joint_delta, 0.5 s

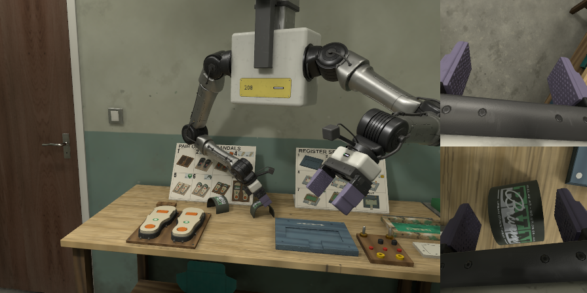R joints -16 35 -73 111 29 -55 111, -50 -48 79, -39 45 -80, 75 66 0, 90. L joints 30 57 -32 94 80 -58 151, 565 375 354, 45 -45 -77, -71 -71 0, 94. Torso joints 596. Base. Camera 1224 532 576, -83 -53 -19, -54 84 1

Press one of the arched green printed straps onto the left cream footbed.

R502495500479507513490466
